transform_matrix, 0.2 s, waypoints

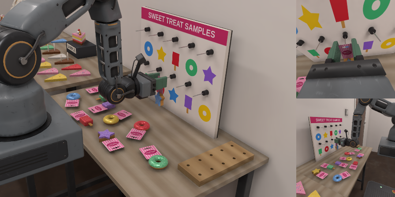R 568 120 148, 100 -1 -1, -1 -100 0, 33. Camera -63 -700 571, 52 73 -43, 82 -57 3
matrix: 0.014 -0.013 1.000 0.568 0.004 -1.000 -0.014 0.120 1.000 0.004 -0.014 0.148; gripper: 0.033

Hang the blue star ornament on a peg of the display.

matrix: 0.015 -0.013 1.000 0.574 0.005 -1.000 -0.014 0.121 1.000 0.005 -0.015 0.148; gripper: 0.029
